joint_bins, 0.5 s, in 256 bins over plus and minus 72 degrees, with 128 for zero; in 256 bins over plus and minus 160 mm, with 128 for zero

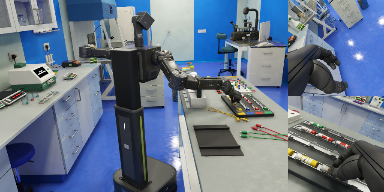R joints 108 137 -116 105 82 -36 27, 244 -614 43, 34 26 -90, 63 -77 1, 0, tips 15 35 105, 15 43 106, 5 37 54, -8 35 48, -18 35 44. L joints 78 126 -87 133 56 -62 66, 278 535 133, 0 0 -100, -67 -74 0, 36, tips 13 -15 105, 20 -64 105, 6 -64 105, -8 -34 55, -18 -33 50. Torso joints 745. Base. Camera -1220 -1184 614, 69 64 -32, 66 -75 -6

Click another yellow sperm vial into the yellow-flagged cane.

118 124 144 141 118 118 143 50 127 104 131 127 153 132 128 128 132 128 128 131 128 127 131 128 128 127 127 128 130 127 114 128 128 128 128 128 128 128 128 128 128 128 128 128 128 128 128 128 128 128
